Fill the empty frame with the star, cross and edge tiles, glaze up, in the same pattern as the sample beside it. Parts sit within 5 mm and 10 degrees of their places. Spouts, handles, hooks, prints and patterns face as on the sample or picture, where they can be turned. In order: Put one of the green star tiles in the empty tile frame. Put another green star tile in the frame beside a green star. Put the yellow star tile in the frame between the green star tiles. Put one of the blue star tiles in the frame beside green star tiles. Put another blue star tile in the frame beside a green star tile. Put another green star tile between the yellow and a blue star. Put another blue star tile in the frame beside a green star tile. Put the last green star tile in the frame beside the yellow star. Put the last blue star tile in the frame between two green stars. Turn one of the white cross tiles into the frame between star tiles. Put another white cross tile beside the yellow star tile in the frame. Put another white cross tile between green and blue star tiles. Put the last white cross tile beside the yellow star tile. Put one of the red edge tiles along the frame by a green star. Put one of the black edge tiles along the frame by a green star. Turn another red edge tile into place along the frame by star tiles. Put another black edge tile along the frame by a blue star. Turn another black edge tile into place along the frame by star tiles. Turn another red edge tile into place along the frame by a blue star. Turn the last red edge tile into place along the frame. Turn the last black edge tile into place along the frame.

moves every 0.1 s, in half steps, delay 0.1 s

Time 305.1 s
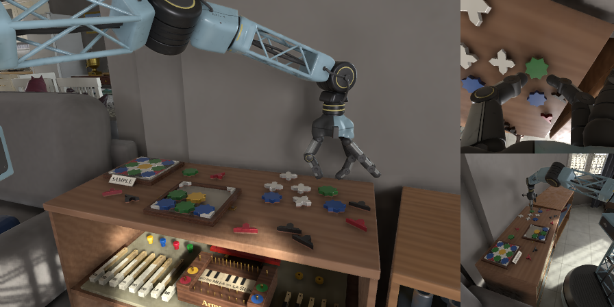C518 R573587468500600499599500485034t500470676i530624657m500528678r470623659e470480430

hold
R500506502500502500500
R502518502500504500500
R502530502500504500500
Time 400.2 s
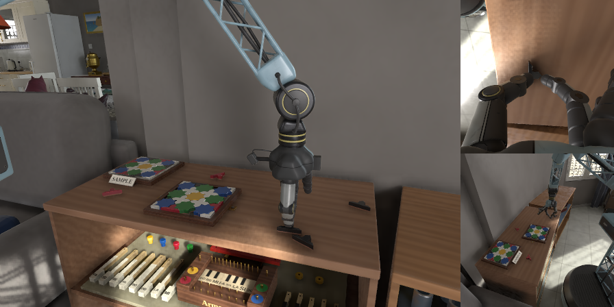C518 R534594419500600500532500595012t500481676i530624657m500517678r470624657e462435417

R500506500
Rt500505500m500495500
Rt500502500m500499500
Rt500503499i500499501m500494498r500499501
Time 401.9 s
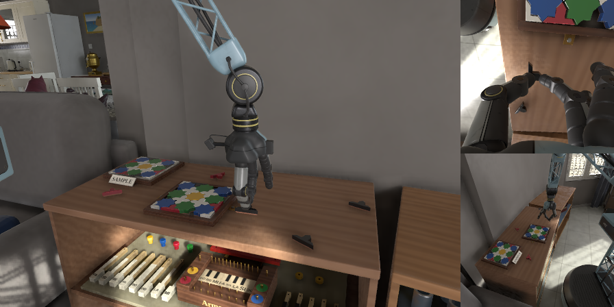C518 R503586429501600500535500594006t500484676i530598675m500513678r470598675e439418422

R386504536498504502500
R394508533e439486520
R408510528500502500500e449490517
R431510521e465496512
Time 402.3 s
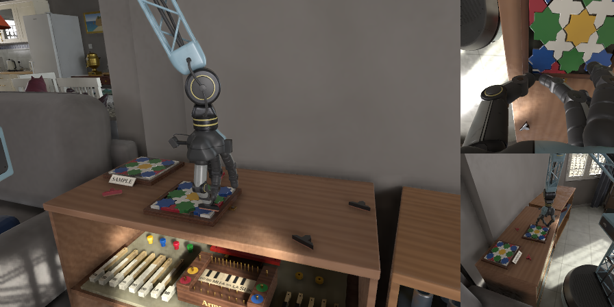C518 R481587436500600500536500593006t500484676i530595676m500513678r470595676e426415426

R455508515500502502500e479498509
R480504507e490502505
R494502502e498500500
Re502500498
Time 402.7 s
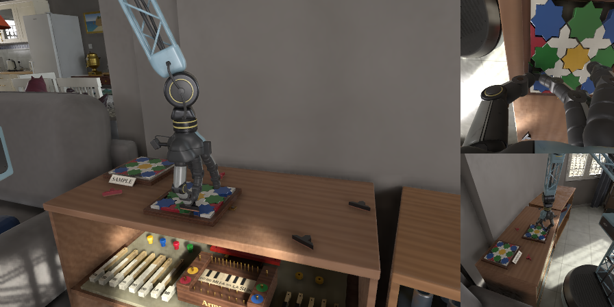C518 R473588439500600499537501593006t500484676i530595676m500513678r470595676e423415427

hold
R500500502
R498504502502500500500
R498508502504500498500
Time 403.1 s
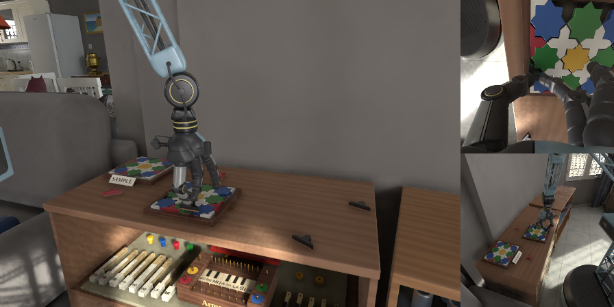C518 R473588439500600500537500593006t500484676i530595676m500513678r470595676e424415427

R498510500
R498510500
R498510500
R500510500
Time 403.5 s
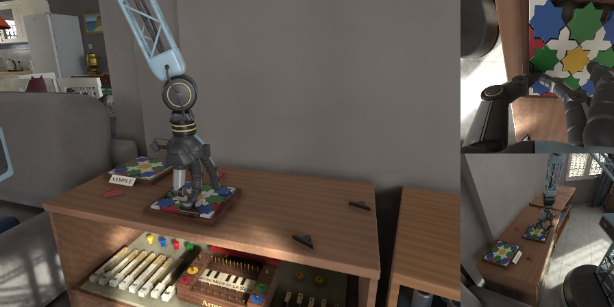C518 R472590439501600501537499593006t500484676i530595676m500513678r470595676e426416426

R500510500
R500510500
R500506500
hold
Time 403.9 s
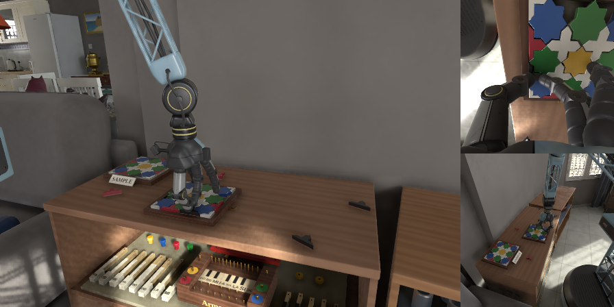C518 R472593439501600501537499593006t500484676i530595676m500513678r470595676e427417427

hold
hold
Rt500506497i500507497m500490495r500507497
R500498500t500502499i500516491m500497498r500516491
R500496500t500499500i500522487m500501500r500522487
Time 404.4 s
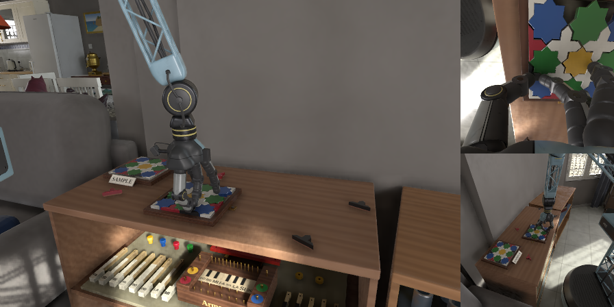C518 R472593439501600501537499593006t500484676i530601673m500513678r470601673e427417426

R500492500t500498500m500502500
R502484498i500513491r500513491
R514474493500502500500i500510492r500510492
R527466486498504502500t500499500m500502500
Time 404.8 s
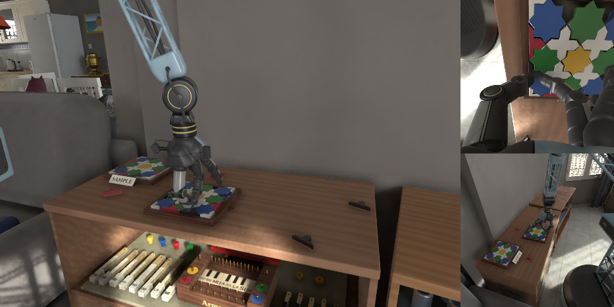C518 R474588439501600501538498592010t500482676i530622659m500515678r470622659e426415425

R552470474498510502500t500499500
R574478465498514500500e520502495
R595486454498518500500e538512495
R603492451498518500500e550520493
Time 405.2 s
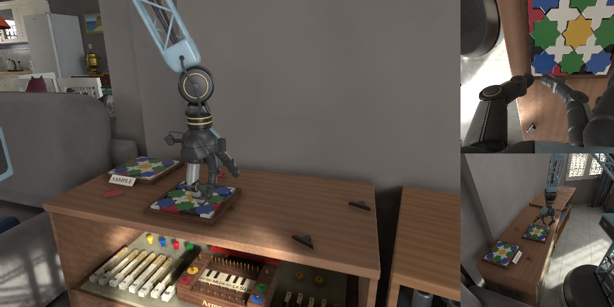C518 R487584432500600500546500589011t500482676i530625657m500516678r470625657e430415424

R609496449500520500500e559524488
R609500447500520500500
R609498449500520500500
R607500447500520500500
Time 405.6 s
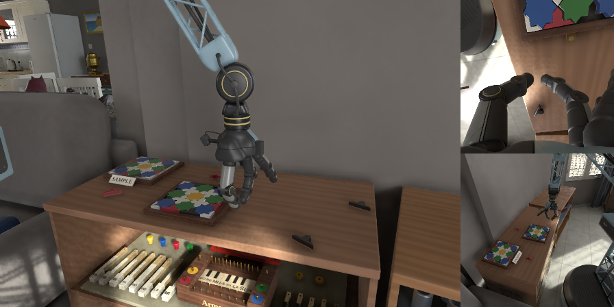C518 R510584421499600500558501581012t500482676i530625657m500517678r470625657e443420421

R609502449500520498500e561536486
R607504449500520498500e559540488
R599506453500518498500e557542486
R585508458500516498500e551538485
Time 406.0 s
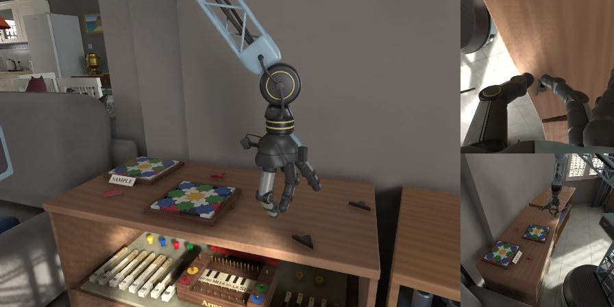C518 R532584411499600499569501572012t500482676i530625657m500517678r470625657e455428418

R562510470502512498500e539530487
R541508481502508498500
R519504489
hold
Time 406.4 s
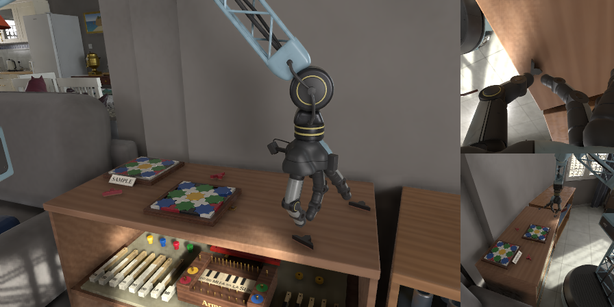C518 R541586406500600500574500568012t500482676i530625657m500517678r470625657e462433416

hold
hold
R500512500500504500500
R502524500500506500500
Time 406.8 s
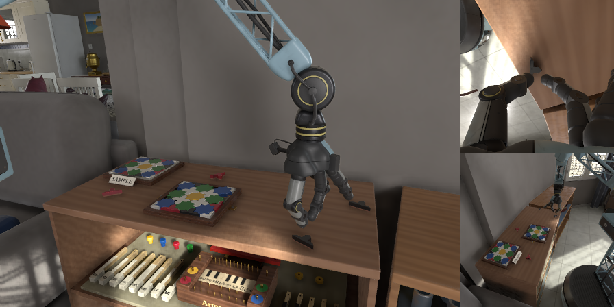C518 R541587406500600500574500567012t500482676i530625657m500517678r470625657e462434416

R502534498500506500500
R502534498500504500500
R502528500
R500520500t500502500m500498500
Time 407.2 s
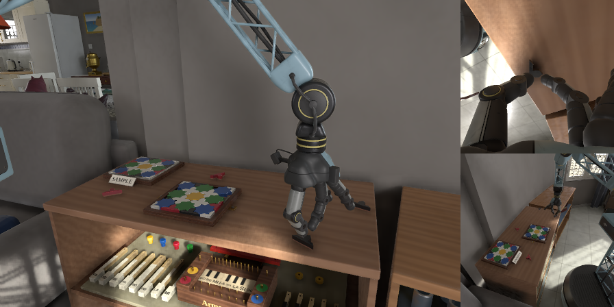C518 R542594406500600500576500565012t500482676i530625657m500517678r470625657e465438417

R500512500t500505500m500495500
Rm500495500
Rt500505500m500495500
Rt500501500m500498499
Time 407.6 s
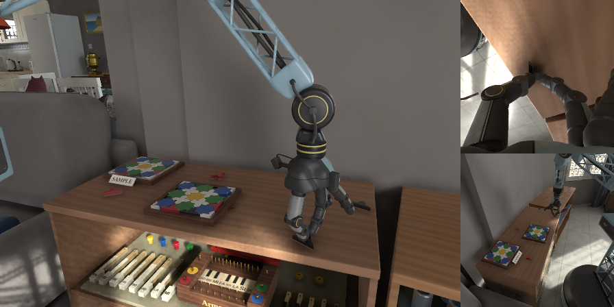C518 R542595406500600500576500565006t500485676i530625657m500514679r470625657e465439417

Rt500503498i500498502m500493497r500498502
Rt500506497i500493506m500489495r500493506
Rt500509496m500485494
R500490500i500492506r500492506
R498478502500502500500i500492506r500492506
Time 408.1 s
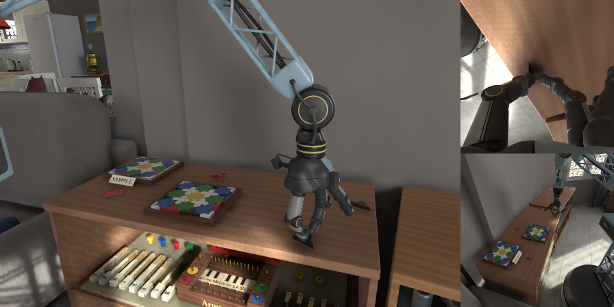C518 R542595406500600500576500565006t500485676i530619662m500514679r470619662e465439416

R486464507500506500500i500492506r500492506
R471460516500510500500i500492505r500492505
R448464532500518500500i500492505r500492505
R427474545500524500500i500492505r500492505e432472539
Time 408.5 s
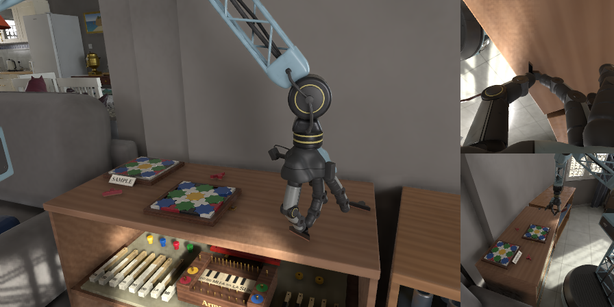C518 R538588408500600500580500560006t500485676i530609669m500514679r470609669e458432418

R407488554498530500500i500492505r500492505
R398496559498534502500i500492505r500492505
R394500561500536502500
R394500561500536500500e413484542
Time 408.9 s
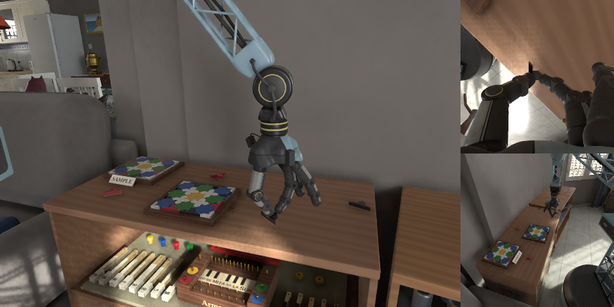C518 R519586419500600500591500541006t500485676i530600674m500514679r470600674e442427427

R392500563500536500500e409488542
R392500563500536502500e406492540
R394500561500536502500
R394500561500534502500
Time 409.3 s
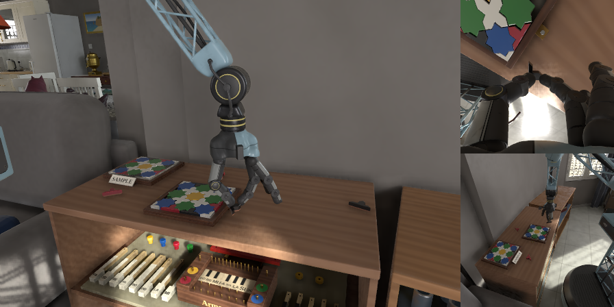C518 R497586432500600500599500516006t500485676i530598675m500514679r470598675e422425435

R392500563500534500500
R394500563500536500500
R392502561500536502500e397504525
R396506561500534502500
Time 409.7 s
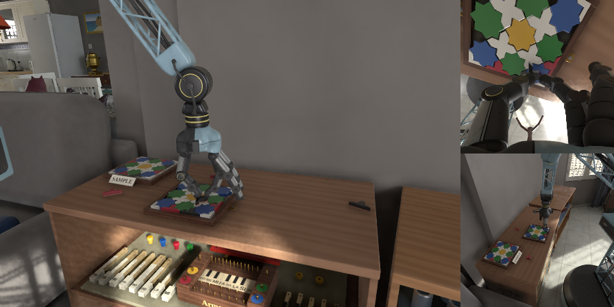C518 R475586445501600500599499490006t500485676i530598675m500514679r470598675e402424440

R404508557500532502500
R415510550500528500500
R438510536500522500500
R459508523500514502500
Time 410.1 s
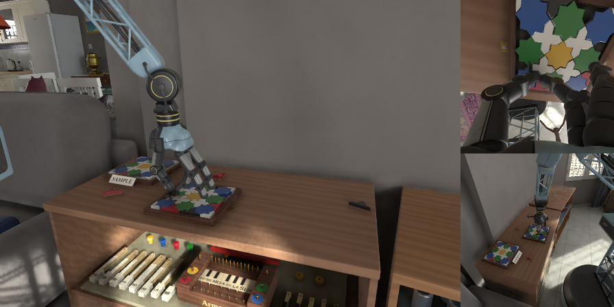C518 R456587457500600500595499468006t500485676i530598675m500514679r470598675e385426443

R481504511
hold
hold
hold
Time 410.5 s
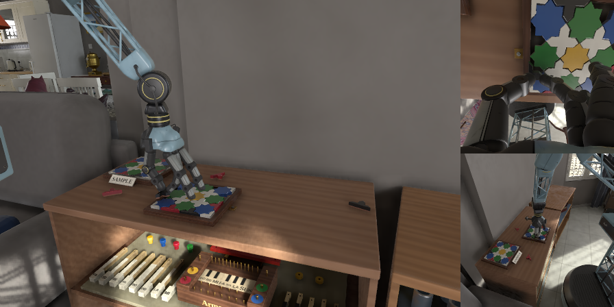C518 R452588459500600500593500464006t500485676i530598675m500514679r470598675e384426444

hold
R500504502500500498500
R500508504500500496500
R500512504
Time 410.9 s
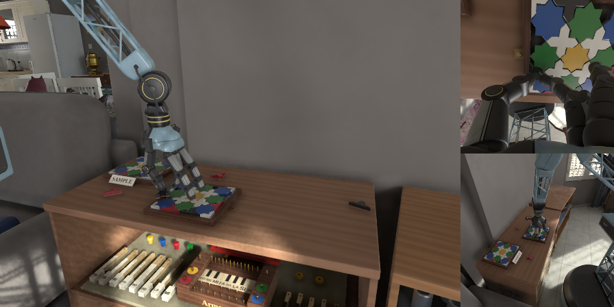C518 R452589459500600500593500464006t500485676i530598675m500514679r470598675e383427444

R500510500e492514507
R502510500e494512506
R500510500e500508506
R500510500e504504504
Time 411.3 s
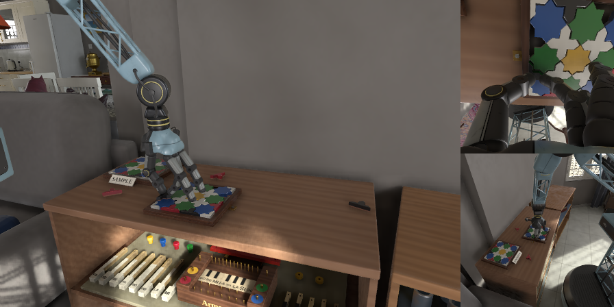C518 R452591459501600499593499464006t500485676i530598675m500514679r470598675e383430445

R500510500e504506504
R500506500e502504502
R500502500
hold
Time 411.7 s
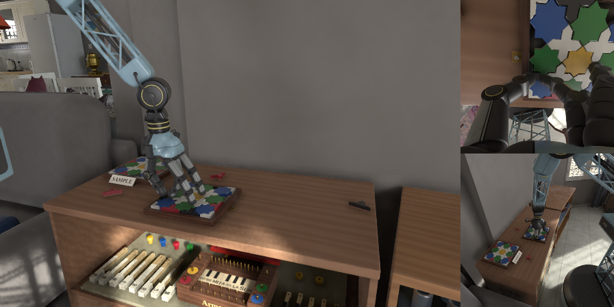C518 R452593459501600500593499464006t500485676i530598675m500514679r470598675e383430446

hold
Rt500508497i500502498m500487494r500502498
R500498500t500504498i500512492m500493496r500512492
Rt500500499i500520487m500499499r500520487
R500496500t500498500i500523484m500501500r500523484
R500492500i500517488r500517488
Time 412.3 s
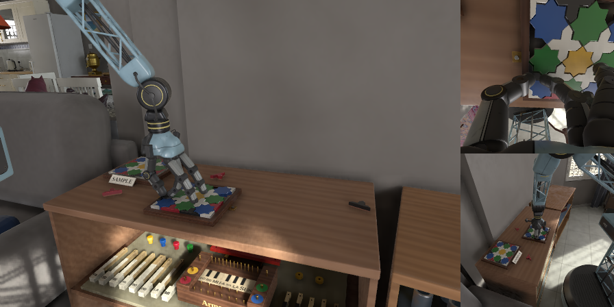C518 R452592459501600499593499464006t500484676i530612667m500514678r470612667e383430446

R502484502500502500500t500498500m500502500
R511474511500506500500t500499500m500501500
R522468527500510502500t500499500m500501500
R541470551500516502500t500499500m500502500
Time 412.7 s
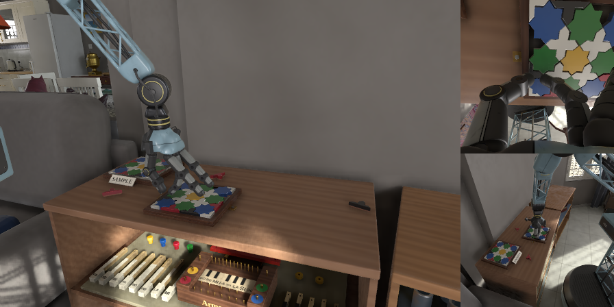C518 R454588461501600500592499462009t500483676i530625657m500515678r470625657e382429445

R559478572500524502500
R574486589500532500500t500499500m500501500
R583492599502536500500e527570538
R587498602502536500500
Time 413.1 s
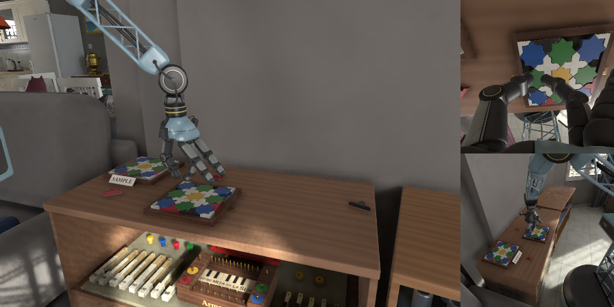C518 R466584476500600499583499445011t500482676i530625657m500517678r470625657e385439451

R585504603502536500500
R578508595502534500500
R570510584502530500500
R550510561502522500500
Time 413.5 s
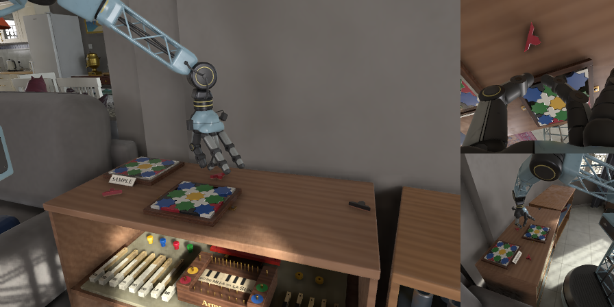C518 R485585498500600499565499424012t500481676i530625657m500517678r470625657e396455457

R533508540504514500500e525536508
R515504519504508498500
hold
hold
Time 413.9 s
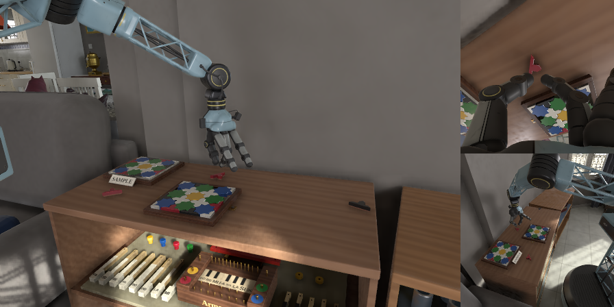C518 R490586504500600499559499420012t500481676i530625657m500517678r470625657e399461458

R500500500
R500502500
R500512500500508500500
R500522498500516500500
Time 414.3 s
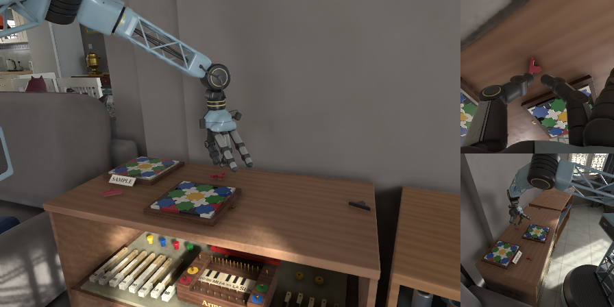C518 R490587504500600500559500419012t500481676i530625657m500517678r470625657e399461458

R500532500500516500500
R500534500500512500500
R500528500
R500520500t500502500m500498500
